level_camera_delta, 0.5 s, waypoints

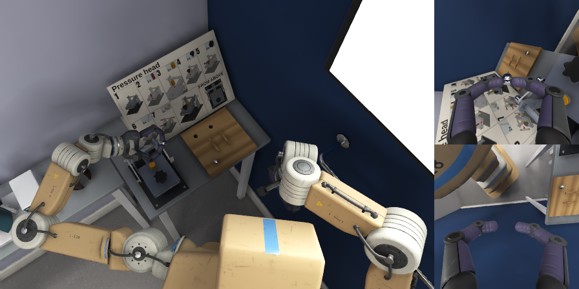R 170 950 282, -1 100 -4, -45 3 89, 28, tips 0 -23 130, 0 22 131. L -169 1054 483, 81 51 31, -18 71 -68, 11, tips 0 15 130, 0 -12 130. Base. Camera 2080, 0 91 41, 100 0 0

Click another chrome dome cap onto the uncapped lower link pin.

R500500500500500500501t500500500i500500500 L412528441457454430489t500486491i500521486
